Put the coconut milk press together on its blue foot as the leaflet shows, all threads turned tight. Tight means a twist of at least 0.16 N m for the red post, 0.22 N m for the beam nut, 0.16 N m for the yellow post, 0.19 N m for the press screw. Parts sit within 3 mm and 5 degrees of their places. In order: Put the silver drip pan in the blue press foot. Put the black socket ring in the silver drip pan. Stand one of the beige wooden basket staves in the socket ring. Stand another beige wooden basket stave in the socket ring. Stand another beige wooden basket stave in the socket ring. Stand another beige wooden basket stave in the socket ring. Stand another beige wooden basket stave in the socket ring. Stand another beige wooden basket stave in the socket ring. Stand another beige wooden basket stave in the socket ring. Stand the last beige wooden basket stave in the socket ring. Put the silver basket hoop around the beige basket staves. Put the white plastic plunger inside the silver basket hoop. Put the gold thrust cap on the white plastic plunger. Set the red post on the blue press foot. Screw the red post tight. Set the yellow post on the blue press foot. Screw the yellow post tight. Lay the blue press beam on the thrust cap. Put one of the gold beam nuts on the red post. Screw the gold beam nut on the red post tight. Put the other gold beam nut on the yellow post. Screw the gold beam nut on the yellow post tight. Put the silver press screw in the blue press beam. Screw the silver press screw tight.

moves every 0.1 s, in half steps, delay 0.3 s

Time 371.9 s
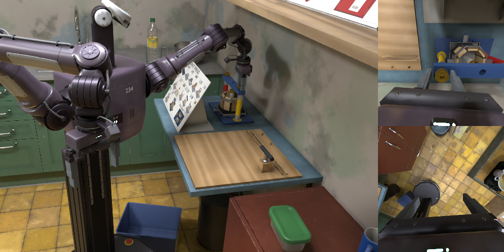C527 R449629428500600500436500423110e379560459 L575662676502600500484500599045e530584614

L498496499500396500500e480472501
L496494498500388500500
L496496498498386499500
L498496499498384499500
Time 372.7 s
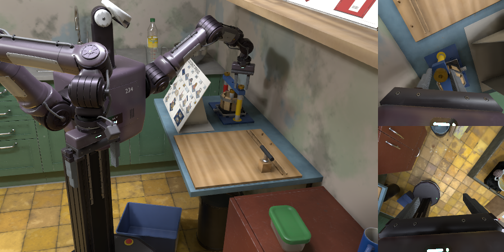C527 R449629428500600500436500423110e380560459 L575662676501600501401501515045e524577615

L496496498498386499500e475482513
L496498500501386498500
L496498500500386500500
L497498501500386500500e497500503
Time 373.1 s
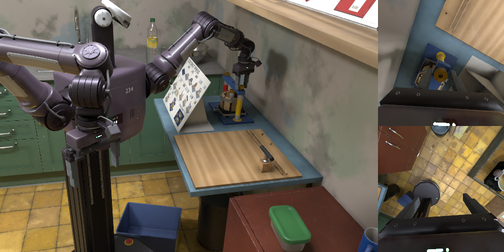C527 R450629428500600500436500423110e380560459 L575662676500600500426500433045e520573617

L497498501500386500500e506502496
L497498501502386501500
L498498499502386501500e500500500
L496496498500386500500e503504497
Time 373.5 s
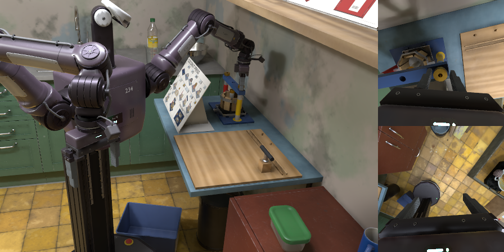C527 R449629428500600500436500423110e380560459 L575662676500600499505499400045e516571619

L496496500501386498500e503502499
L497498501500386500500e502502501
L497498501500384500500e502502501
L497498501500384500500e500500500
